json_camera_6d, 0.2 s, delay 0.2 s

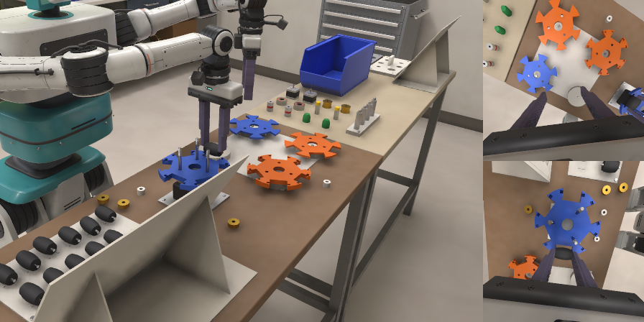R -70 -45 1169, -6 87 49, -83 -31 46, 43. L 16 -207 1352, -6 88 48, 6 48 -87, 87. Base. Camera 1520, 6 -87 -48
{"right": {"position": [-0.070, -0.045, 1.169], "rotation": [-0.550, 0.379, -0.744, -0.833, -0.309, 0.459], "gripper": 0.043}, "left": {"position": [0.016, -0.207, 1.352], "rotation": [0.996, 0.024, 0.080, 0.058, 0.482, -0.874], "gripper": 0.087}, "base": [0.000, 0.000, 0.000]}

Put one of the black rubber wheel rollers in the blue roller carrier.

{"right": {"position": [-0.072, -0.034, 1.175], "rotation": [-0.543, 0.381, -0.748, -0.838, -0.305, 0.452], "gripper": 0.034}, "left": {"position": [0.016, -0.207, 1.352], "rotation": [0.997, 0.024, 0.080, 0.058, 0.482, -0.874], "gripper": 0.087}, "base": [0.000, 0.000, 0.000]}
